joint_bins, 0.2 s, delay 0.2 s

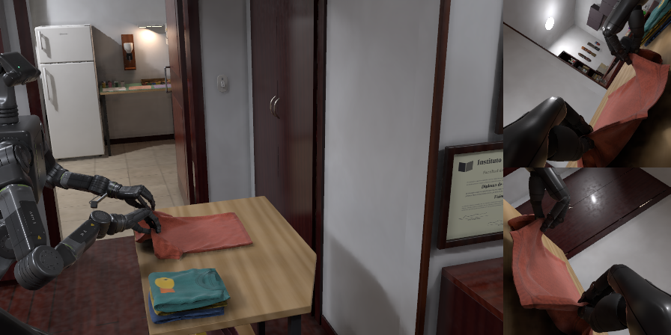R joints 17 44 -57 124 -27 -38 48, 424 -80 85, 66 12 -74, 55 59 59, 0, tips 16 41 124, 21 52 126, 4 48 126, -12 46 122, -28 48 109. L joints 4 46 -39 124 -15 -27 33, 424 124 84, 66 -13 -74, -54 60 -58, 0, tips 12 -44 124, 21 -52 126, 2 -52 126, -13 -47 122, -28 -49 109. Torso joints 311. Base. Camera 330 -1813 834, 24 92 -30, 96 -26 -3

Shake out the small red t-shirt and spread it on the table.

128 122 126 127 126 125 125 0 128 128 128 128 128 128 128 128 128 128 128 128 128 128 128 129 122 125 128 126 124 125 0 128 128 128 128 128 128 128 128 128 128 128 128 128 128 128 128 128 128 128
